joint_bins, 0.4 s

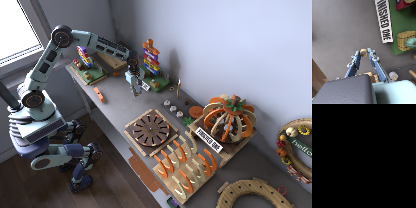R joints 1 42 -29 86 23 58 -127, 557 -195 57, 1 1 -100, 100 1 1, 28. Torso joints 223. Base. Camera 95 -972 1053, 39 49 -78, 77 -63 -1

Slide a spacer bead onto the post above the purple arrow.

88 94 116 154 117 136 156 30 128 128 128 128
